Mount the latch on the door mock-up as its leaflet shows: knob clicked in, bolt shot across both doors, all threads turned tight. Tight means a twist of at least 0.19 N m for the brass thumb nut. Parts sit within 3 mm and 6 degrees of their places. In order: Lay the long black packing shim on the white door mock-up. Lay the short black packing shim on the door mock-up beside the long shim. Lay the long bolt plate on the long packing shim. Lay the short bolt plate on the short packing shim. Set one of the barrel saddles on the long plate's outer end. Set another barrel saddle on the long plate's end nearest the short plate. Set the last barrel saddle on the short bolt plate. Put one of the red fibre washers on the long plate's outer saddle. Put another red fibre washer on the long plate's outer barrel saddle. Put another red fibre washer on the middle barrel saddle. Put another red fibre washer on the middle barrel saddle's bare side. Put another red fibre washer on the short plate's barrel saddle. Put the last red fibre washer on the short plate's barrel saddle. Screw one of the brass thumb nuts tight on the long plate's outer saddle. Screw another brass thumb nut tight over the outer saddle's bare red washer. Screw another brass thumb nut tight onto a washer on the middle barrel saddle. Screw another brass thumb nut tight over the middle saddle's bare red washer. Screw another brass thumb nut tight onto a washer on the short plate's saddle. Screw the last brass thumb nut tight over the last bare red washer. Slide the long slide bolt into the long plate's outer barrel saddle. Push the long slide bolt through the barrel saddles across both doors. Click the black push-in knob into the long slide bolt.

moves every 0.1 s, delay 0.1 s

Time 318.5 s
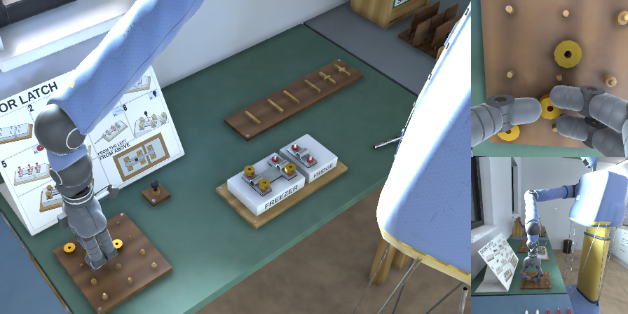C545 R424773450500600500563501423011t500481659i515509659m485518661e493632514

Ri500498499
hold
hold
R500491499
R501481500500499500500
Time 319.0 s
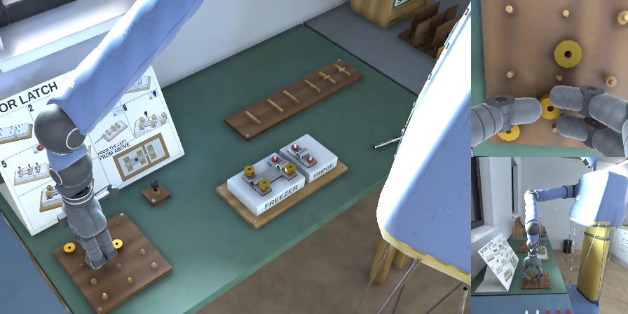C545 R424773450500600500563501423010t500481659i515509659m485518661e493632514

R506469503500496500500e499477510
R515462508500491499500
R527462515500481499500
R538470523500473500500t500506497i500497499m500494497
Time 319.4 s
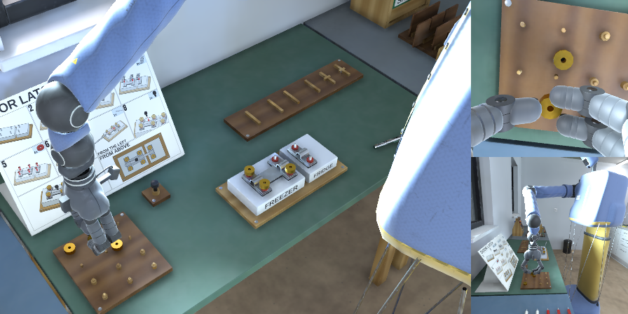C545 R430759454500600500574501433010t500481659i515509659m485518661e495619523

R545479528500468500500t500506496m500493497
R548487529500465499500e516469535
R549493530500463499500
R550496529500462499500
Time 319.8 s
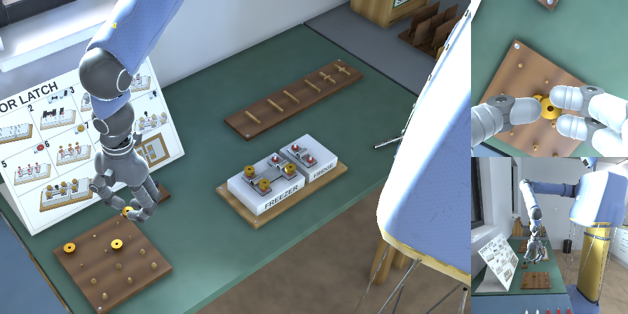C545 R450753466499600500597501476010t500481659i515509660m485518661e502605539

R549497529500463499500
R550500530500463499500e523489533
R550500530501463499500e529501540
R549499530501463499500e534512545
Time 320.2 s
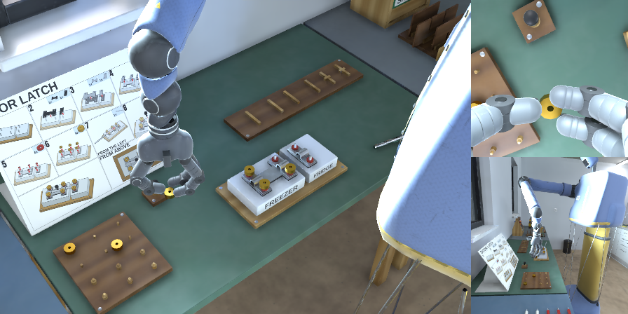C545 R470752479499600500595501530010t500481659i515509660m485518661e512600554

R550500529500463499500e536512542
R549499529500463500500e539511542
R549500529500463500500e539505538
R548498529501464500500e543505538
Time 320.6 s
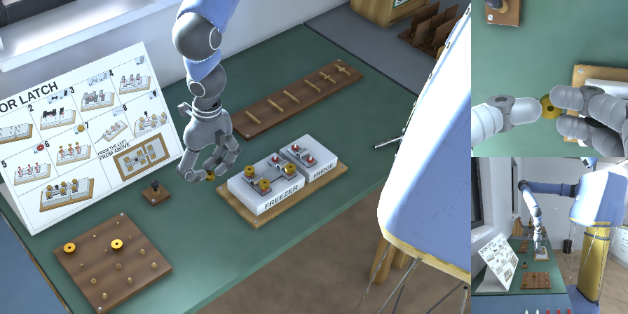C545 R491752492499600500566501575010t500481659i515509660m485518661e529603572

R549500529501464499500
R549501529501463499500e546508536
R546502528500463499500e554516537
R544504526500464499500e558525534
